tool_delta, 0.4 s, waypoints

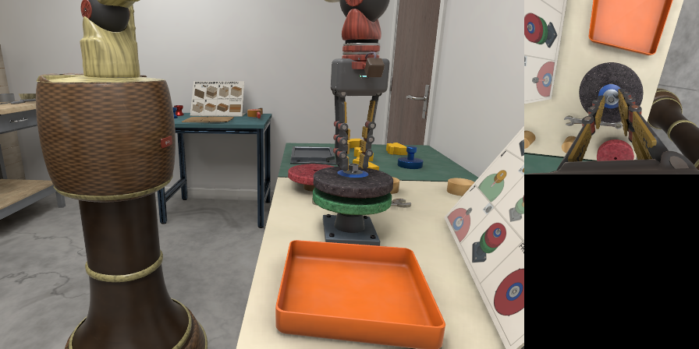R 172 168 693, 0 100 1, -100 0 -9, 28. Camera 324, 0 28 96, 100 0 0

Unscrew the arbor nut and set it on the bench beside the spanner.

R500499500500500599500
